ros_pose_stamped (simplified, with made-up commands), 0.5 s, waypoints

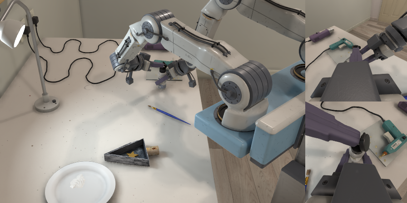R 844 -26 36, 70 10 -71, 14 -99 0, 37. L 838 -13 122, 9 -91 -41, -100 -9 0, 0. Camera -142 832 824, 64 -52 -57, -63 -78 1
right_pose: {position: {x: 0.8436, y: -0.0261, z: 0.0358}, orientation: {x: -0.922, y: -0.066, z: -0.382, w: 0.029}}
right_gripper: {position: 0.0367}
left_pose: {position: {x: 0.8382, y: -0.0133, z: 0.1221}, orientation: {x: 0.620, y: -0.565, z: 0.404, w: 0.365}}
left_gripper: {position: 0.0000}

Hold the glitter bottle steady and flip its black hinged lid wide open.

right_pose: {position: {x: 0.8430, y: -0.0260, z: 0.0335}, orientation: {x: -0.922, y: -0.067, z: -0.380, w: 0.028}}
right_gripper: {position: 0.0001}
left_pose: {position: {x: 0.8337, y: -0.0516, z: 0.1189}, orientation: {x: 0.620, y: -0.565, z: 0.403, w: 0.365}}
